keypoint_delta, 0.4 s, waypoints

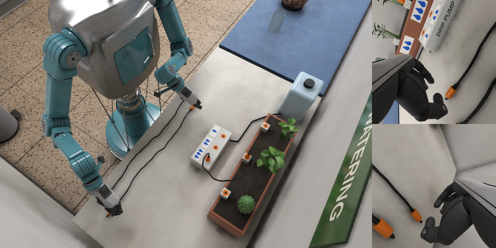R -264 1027 198, -21 93 -32, 84 0 -55, 14, tips 17 27 107, 17 67 108, 7 43 74. L 54 1027 675, 22 93 29, -80 0 59, 14, tips 17 -26 107, 17 -67 108, 6 -43 74. Base. Camera 1914, 2 88 48, 100 -2 0

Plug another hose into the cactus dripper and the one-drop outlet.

R507553511490489480482489484t501499500i500500500m500500500 L495553489506487525515487523t501500500i500501500m500500499
